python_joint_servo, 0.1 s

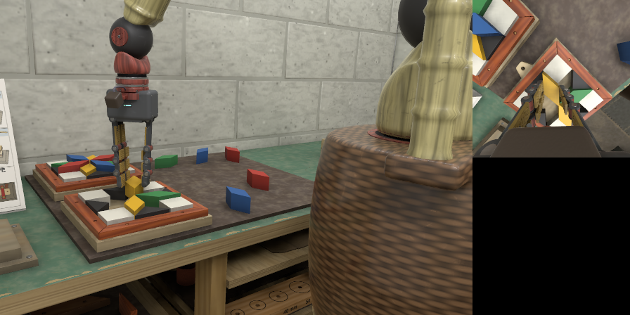R joints -23 21 37 91 -1 30 79, 553 216 944, -1 0 -100, -82 -57 1, 34. Torso joints 343. Base. Camera -138 673 1186, 65 -73 -23, -74 -67 5
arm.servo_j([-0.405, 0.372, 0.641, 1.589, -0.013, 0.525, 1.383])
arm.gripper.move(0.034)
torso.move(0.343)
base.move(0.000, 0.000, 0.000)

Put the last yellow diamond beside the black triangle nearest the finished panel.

arm.servo_j([-0.404, 0.382, 0.645, 1.583, -0.013, 0.516, 1.382])
arm.gripper.move(0.025)
